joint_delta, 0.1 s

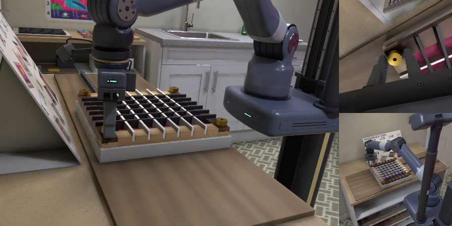R joints -26 63 41 0 75 34, 628 275 80, 0 0 -100, -15 -99 0, 33. Torso joints 534. Base. Camera 740 858 329, -35 -87 -34, -94 34 9

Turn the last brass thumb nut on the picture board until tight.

R500501499500500225500 B500500500
